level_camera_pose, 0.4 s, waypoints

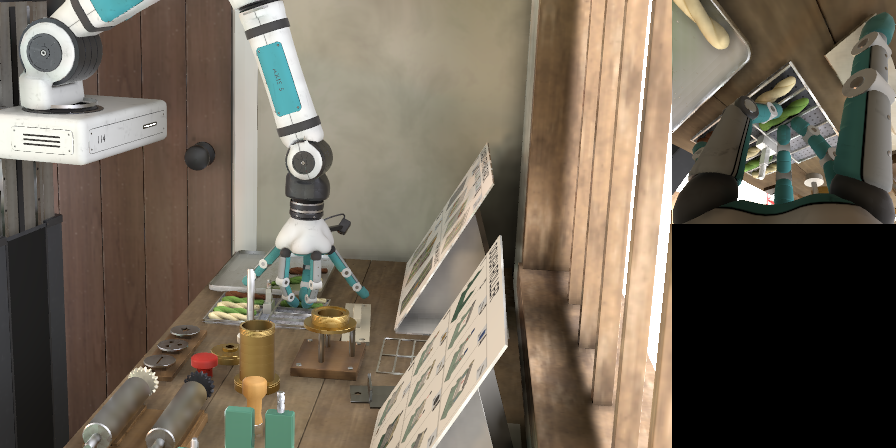R -47 579 1818, -3 100 1, -15 0 -99, 18, tips 0 -17 146, 106 -35 135, 10 13 146, -10 14 146, -108 -35 133. Base. Camera 1423, 1 24 97, 100 -2 0
R488645705497600501485500401018t500500500i500500500m500500500r500500500l500500500 B500500500

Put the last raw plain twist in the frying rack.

R488643705497600501485500401018t500500501i506498495l498499499
